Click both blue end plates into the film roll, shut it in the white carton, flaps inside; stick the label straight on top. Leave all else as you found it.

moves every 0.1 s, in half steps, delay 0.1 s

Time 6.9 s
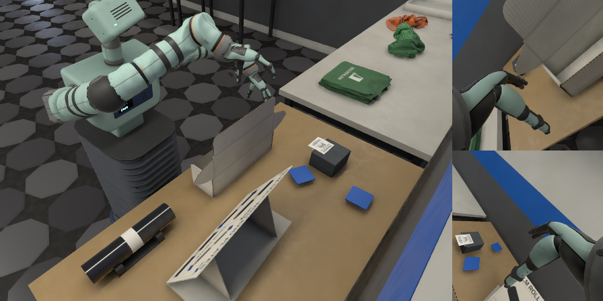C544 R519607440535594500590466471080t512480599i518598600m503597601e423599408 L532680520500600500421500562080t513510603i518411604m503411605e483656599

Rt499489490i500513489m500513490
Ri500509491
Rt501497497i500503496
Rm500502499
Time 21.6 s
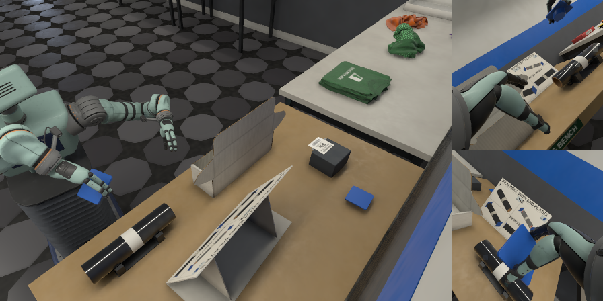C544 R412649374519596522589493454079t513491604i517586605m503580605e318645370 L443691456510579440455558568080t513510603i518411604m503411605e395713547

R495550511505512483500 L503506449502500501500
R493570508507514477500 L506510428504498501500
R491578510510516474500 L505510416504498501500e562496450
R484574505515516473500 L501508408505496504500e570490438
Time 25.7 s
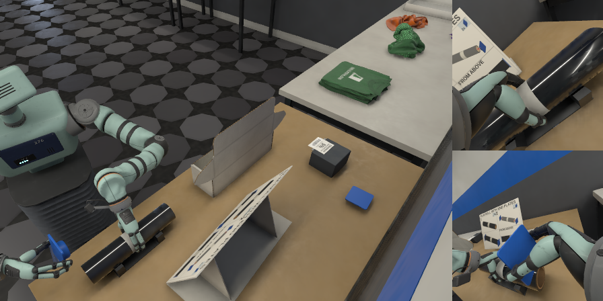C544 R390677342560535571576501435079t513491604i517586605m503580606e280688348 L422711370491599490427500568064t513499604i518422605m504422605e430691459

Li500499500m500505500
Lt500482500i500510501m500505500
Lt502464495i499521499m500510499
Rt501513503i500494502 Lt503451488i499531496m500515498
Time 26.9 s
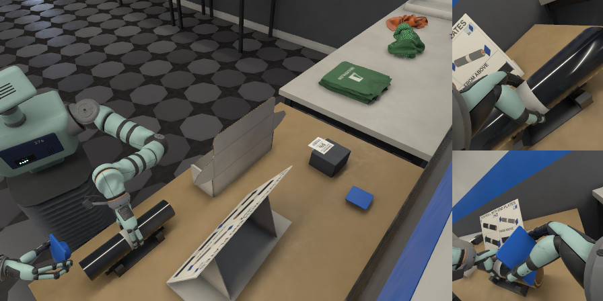C544 R390677342562533572576500435078t512491604i518584606m503580606e279690348 L423702371490599489427500568060t513496604i518424606m503423605e431686459

R505498510 L517428552488500513500
R508500513 L521442561484500516500
R512500516 L518450550488500511500
R513500519 L510456528494500506500
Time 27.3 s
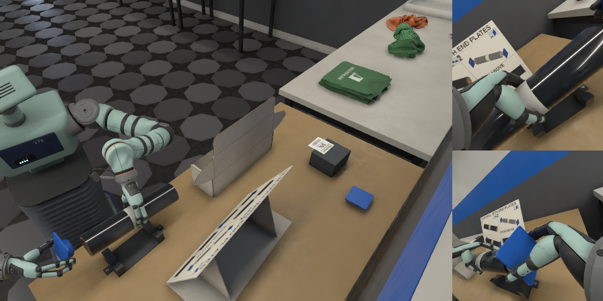C544 R393677344562532571575500434078t512491604i518584606m503580606e281691349 L427689382481596479427500568060t513496604i518424606m503423605e435683471

R507500513 L501472511497500503500
Rt502513502m500495499
L497492501
hold
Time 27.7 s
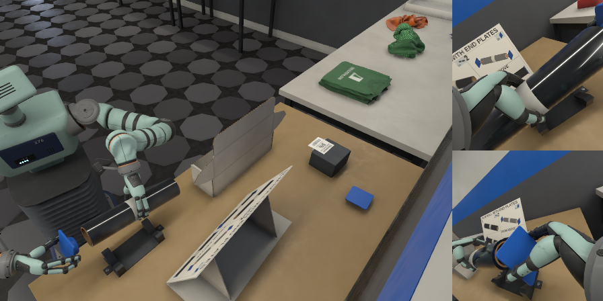C544 R394678345562532571575500434077t514492604i518584606m503579605e282691349 L427686383479595478427500568060t513496604i518424606m503423605e436681472

hold
hold
R497496503
hold
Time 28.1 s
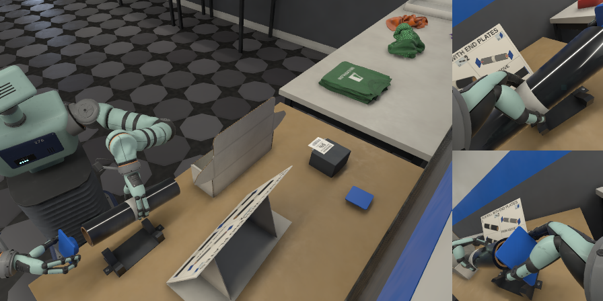C544 R394678346562532571575500434077t514492604i518584606m503579605e282691349 L427686383479595478427500568060t513496604i518424606m503423605e436681472

hold
R503496509514498490500t499512502m501496500
R509498518525496481500
R511502518526494477500
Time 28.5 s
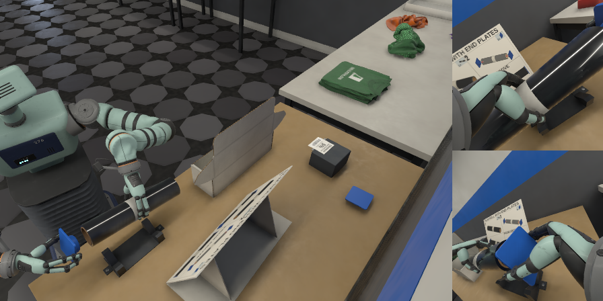C544 R395678348563520575576500435077t513492604i518584606m503579605e283695350 L427686383479595478427500568060t513496604i518424606m503423605e436681472

R511502518526496477500
R509502518520498483500
R509500518511498491500
R511500518
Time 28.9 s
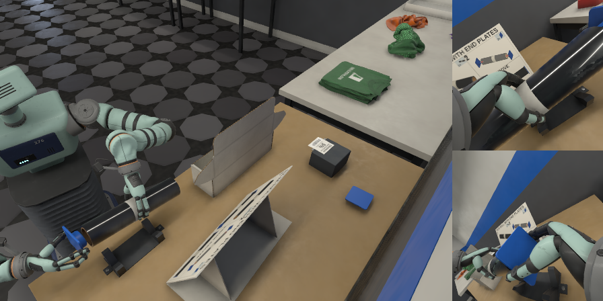C544 R398678351562501578578500438077t513492604i518584606m503580605e287704355 L427686383479595478427500568060t513496604i518424606m503423605e436681472

R511500518503500499500
R510498516
R508498515
R503498509 L497494501
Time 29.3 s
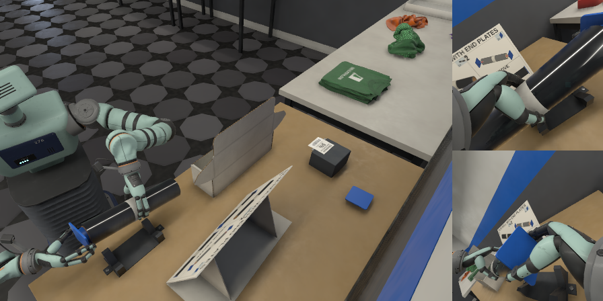C544 R401679354562500578578500438077t513493604i518584606m503580605e289704356 L427686383479595478427500568060t512496604i518424606m504423605e436681472

hold
hold
R502496507t501514503i499493502m500494501
R507498513t501524503i499487502m500491500
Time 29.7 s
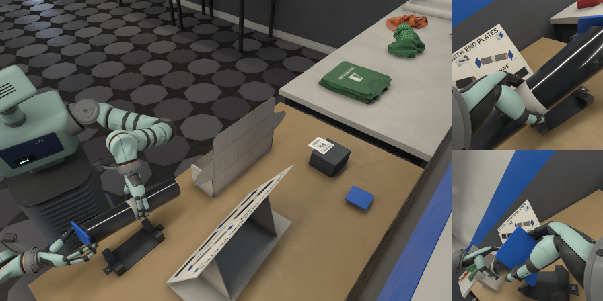C544 R402679355562500578578500438076t513493604i518585606m503579605e290704356 L427686383479595478427500568060t512496604i518424606m503423605e436681472

R508500515t501529502i499483503m500490500
R509500518i499482503
R509500519
R510500522i499481503
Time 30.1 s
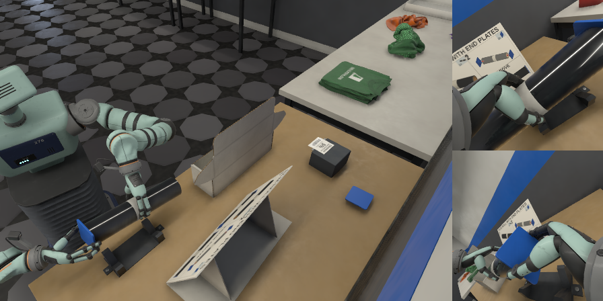C544 R404679356563500577577500437074t513495605i518586605m503577606e290705357 L428687383480595478426500567060t510496604i517424605m502423605e436681473

R514502523 Lt508454487i500532495m502517498
R515502526t500531501i499483503m500493499 Lt507454487
R516502530
R516502530
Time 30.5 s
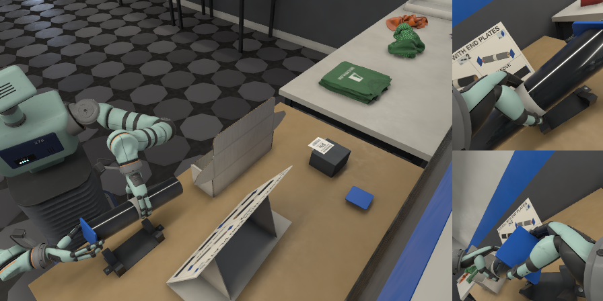C544 R405680358564500577577500436074t514495604i518587605m503576605e292705357 L429687384480595478426500567060t506496604i514424605m502423605e436681473

hold
hold
hold
R497498510
R486496498 Lt511454488i503532495
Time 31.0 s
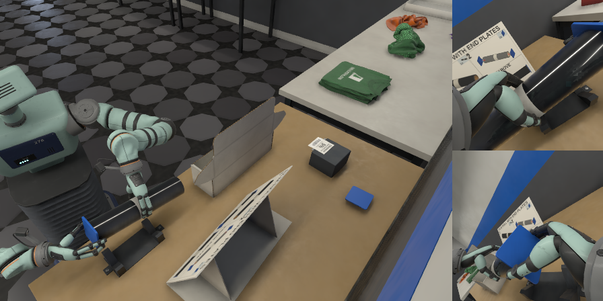C544 R406680359563500577577500437074t514495604i518587605m503576605e292705357 L429687384480595478425500567060t504496604i514424605m502423605e436681473

R480492490
R479490485
R485492489
hold
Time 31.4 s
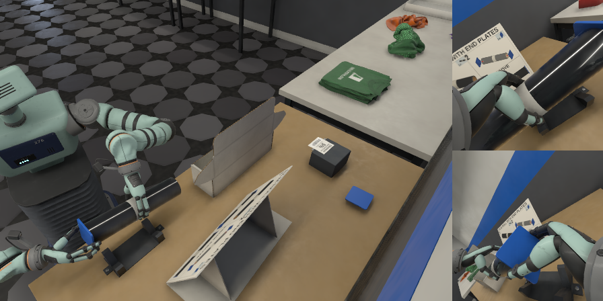C544 R402679356563500578578501437073t513496605i518587605m503577605e290705356 L427686383479595477426500568060t511496604i518424605m505423605e436681472

R492496498498500499500 Lt503453487m499516497
hold
R497496503500500500500
hold
hold
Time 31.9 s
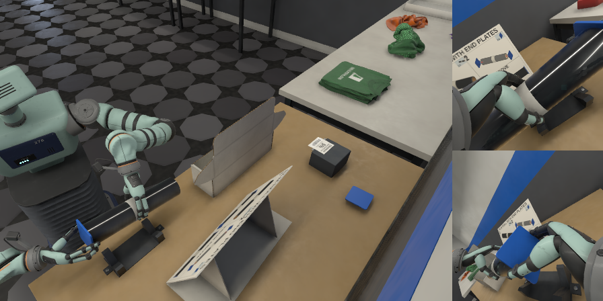C544 R403679356562500578578501438073t512496605i517587605m503577605e290705357 L427686383479595478427500568060t510496604i518424605m505423605e436681472

Rt502529500m501492499
R497496503
hold
Lt503454487
hold
Rt502528501
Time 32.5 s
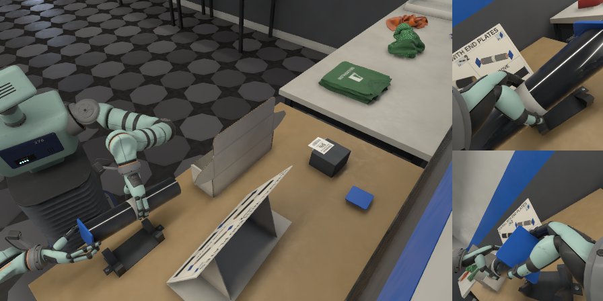C544 R403679356563500578578500437074t513495604i518587605m503577605e290705357 L427686383479595478426500568060t509496604i517424605m504423605e436681472

Rt501513502i500491502m500496500
Rt499500500i500501500m500501500
Rt500499500
Rt500499500i500502499m500502500
Rt500499500i500501499m500502500
R496496501t500499500i500503498m500504500
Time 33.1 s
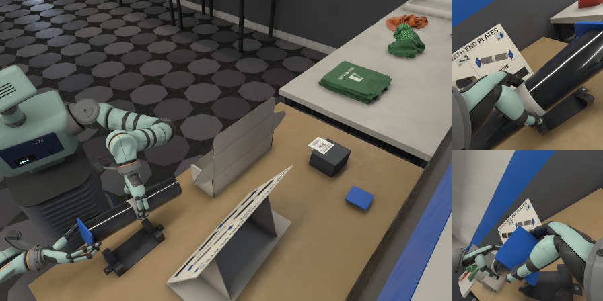C544 R403679356562500578578500438080t513491604i518588605m503579605e290705357 L427686383479595478426500568060t507496604i518424605m504423605e436681472

Rt500494497i500511493m500514498
Rt501493497i500514491m500514498
Rt501493497i500508495
Rt500497499i500501500m501504499
